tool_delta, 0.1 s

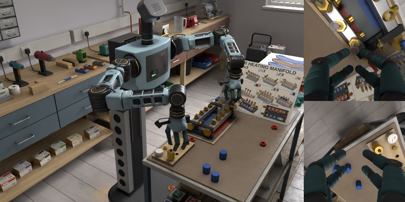R 84 716 1003, 0 100 0, -36 0 93, 30, tips 19 -23 131, 19 23 131, -19 23 131, -19 -23 131. L 415 752 1446, -1 100 0, -26 0 97, 18, tips 19 17 131, 19 -17 132, -19 -9 129, -19 10 128. Base. Camera 889, -1 46 89, 100 2 0

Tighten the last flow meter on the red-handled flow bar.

R501500500500500500499t499501500i500500500m500500500r500500500 L503508499501499445504t500501500i500497499m500493501r500507501 B500500500
